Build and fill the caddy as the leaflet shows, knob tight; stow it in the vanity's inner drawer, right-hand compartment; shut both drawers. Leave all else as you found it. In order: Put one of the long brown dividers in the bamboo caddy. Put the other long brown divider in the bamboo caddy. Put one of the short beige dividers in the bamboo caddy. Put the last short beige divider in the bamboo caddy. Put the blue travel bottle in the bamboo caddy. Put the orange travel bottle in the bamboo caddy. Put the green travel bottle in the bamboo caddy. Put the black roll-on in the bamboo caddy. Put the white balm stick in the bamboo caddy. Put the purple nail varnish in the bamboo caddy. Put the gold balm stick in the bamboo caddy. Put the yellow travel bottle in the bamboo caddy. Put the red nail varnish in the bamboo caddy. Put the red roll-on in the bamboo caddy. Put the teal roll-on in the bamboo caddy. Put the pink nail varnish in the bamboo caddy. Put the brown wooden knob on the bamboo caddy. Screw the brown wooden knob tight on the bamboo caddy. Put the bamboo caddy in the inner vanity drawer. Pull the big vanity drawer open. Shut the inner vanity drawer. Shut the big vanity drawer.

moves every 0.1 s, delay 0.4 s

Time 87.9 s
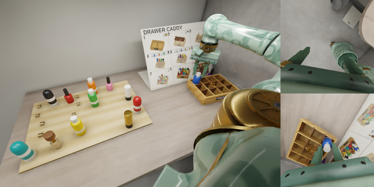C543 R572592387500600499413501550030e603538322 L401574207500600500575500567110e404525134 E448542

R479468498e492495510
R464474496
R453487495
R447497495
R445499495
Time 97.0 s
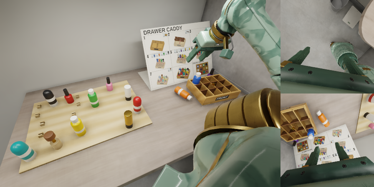C543 R556565375478587544406492468051e608560309 L401575207500600500575500567110e403525135 E448542

R499525494506491500500e488535482
R499533498502496500500e493524479
R499536499e499514476
R500535499e500510477
R501529499e499509481
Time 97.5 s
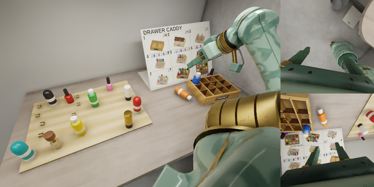C543 R554569371463578550418499442051e605576301 L401575207500600500575500567110e403525135 E448542

R502521499e501504485
R501511499e502499492
Re502499496
R500500500
hold
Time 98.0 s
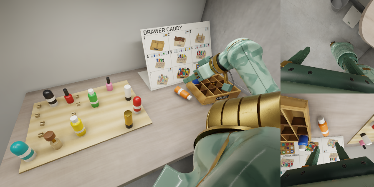C543 R554587370461577550421500439051e603585290 L401575207500600500575500567110e404525135 E448542

R501501500
R501507500497500497500e507489502
R500515500493500495500e513479505
R500523500494500496500e509486501
R501529500497500498500e504494494
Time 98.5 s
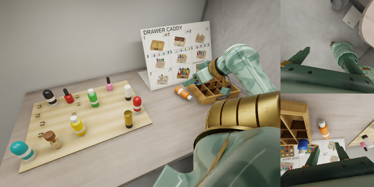C543 R554590370462577550421500439051e604585287 L401575207500600500575500567110e404525135 E448542

R500528499e503497491
R500525499e503497491
R501520499e503495494
R501515499e505492495
R500508499
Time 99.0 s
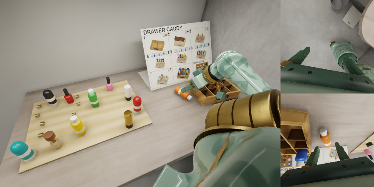C543 R554601370466583544421500439051e607579287 L401575207500600500575500567110e403525135 E448542

R500502500
hold
R500499500500500500460
R500499500500500500460
R500499500500500500460
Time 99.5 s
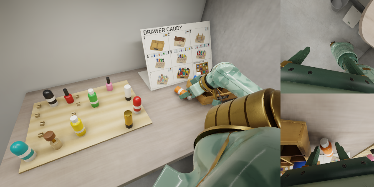C543 R554609370466583544421500439051e609576284 L401575207500600500575500567110e404525135 E448542

R500500500500500500490
R501498500500500500490
R501490499500500500490e506486503
R500478499e511475505
R499465500e511472508
R500454500e509472510
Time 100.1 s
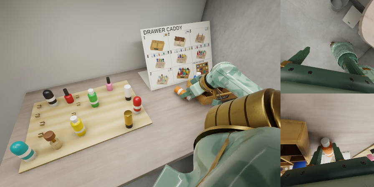C543 R554609370466583544421500439034e609576284 L401575207500600500575500567110e404525135 E448542

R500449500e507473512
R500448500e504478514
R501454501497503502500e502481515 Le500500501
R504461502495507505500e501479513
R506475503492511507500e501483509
